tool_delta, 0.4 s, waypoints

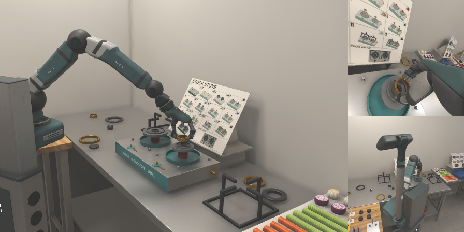R 43 516 1423, 4 99 13, 95 0 -31, 43, tips 15 17 124, 24 75 125, 7 75 125. Base. Camera 695, 0 29 96, 100 -1 0

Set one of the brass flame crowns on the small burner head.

R500502512499500500485t501510499i499495500m500495499 B500500500
